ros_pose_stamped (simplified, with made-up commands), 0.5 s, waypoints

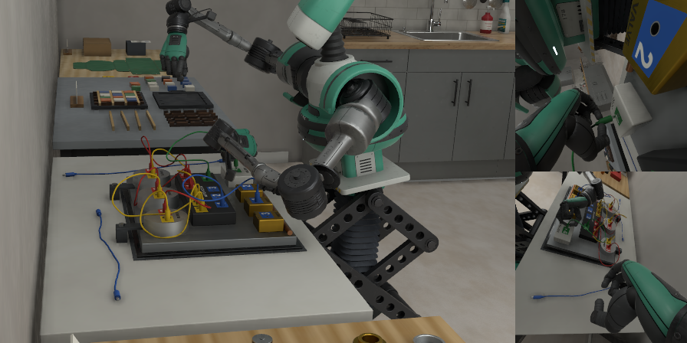R 404 -373 262, -14 -15 -98, 36 92 -19, 11, tips 17 28 106, 17 66 107, 6 44 74, -10 40 66, -21 39 60. L 302 -93 95, 12 -84 -53, 99 16 -3, 1, tips 18 -35 106, 18 -57 108, 7 -45 64, -10 -42 57, -22 -42 52. Base. Camera 763 1915 680, -24 -93 -29, -97 24 4
right_pose: {position: {x: 0.4039, y: -0.3726, z: 0.2625}, orientation: {x: -0.187, y: -0.977, z: 0.087, w: 0.054}}
right_gripper: {position: 0.0113}
right_thumb: {thumb_x: 0.0171, thumb_y: 0.0283, thumb_z: 0.1061}
right_index: {index_x: 0.0174, index_y: 0.0656, index_z: 0.1075}
right_middle: {middle_x: 0.0058, middle_y: 0.0435, middle_z: 0.0740}
right_ring: {ring_x: -0.0099, ring_y: 0.0401, ring_z: 0.0658}
right_little: {little_x: -0.0214, little_y: 0.0393, little_z: 0.0599}
left_pose: {position: {x: 0.3025, y: -0.0929, z: 0.0947}, orientation: {x: 0.562, y: 0.672, z: -0.324, w: 0.358}}
left_gripper: {position: 0.0009}
left_thumb: {thumb_x: 0.0176, thumb_y: -0.0349, thumb_z: 0.1062}
left_index: {index_x: 0.0184, index_y: -0.0572, index_z: 0.1083}
left_middle: {middle_x: 0.0066, middle_y: -0.0445, middle_z: 0.0635}
left_ring: {ring_x: -0.0100, ring_y: -0.0423, ring_z: 0.0571}
left_little: {little_x: -0.0221, little_y: -0.0418, little_z: 0.0519}
base: {forward: 0.0000, left: 0.0000, turn_left: 0.000}

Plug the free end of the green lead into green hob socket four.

right_pose: {position: {x: 0.4039, y: -0.3728, z: 0.2624}, orientation: {x: -0.187, y: -0.977, z: 0.087, w: 0.054}}
right_gripper: {position: 0.0115}
right_thumb: {thumb_x: 0.0165, thumb_y: 0.0282, thumb_z: 0.1061}
right_index: {index_x: 0.0170, index_y: 0.0656, index_z: 0.1077}
right_middle: {middle_x: 0.0057, middle_y: 0.0436, middle_z: 0.0743}
right_ring: {ring_x: -0.0099, ring_y: 0.0402, ring_z: 0.0656}
right_little: {little_x: -0.0208, little_y: 0.0391, little_z: 0.0590}
left_pose: {position: {x: 0.3034, y: -0.0929, z: 0.0861}, orientation: {x: 0.562, y: 0.671, z: -0.323, w: 0.360}}
left_gripper: {position: 0.0000}
left_thumb: {thumb_x: 0.0173, thumb_y: -0.0399, thumb_z: 0.1041}
left_index: {index_x: 0.0189, index_y: -0.0531, index_z: 0.1062}
left_middle: {middle_x: 0.0065, middle_y: -0.0445, middle_z: 0.0636}
left_ring: {ring_x: -0.0101, ring_y: -0.0423, ring_z: 0.0570}
left_little: {little_x: -0.0218, little_y: -0.0418, little_z: 0.0520}
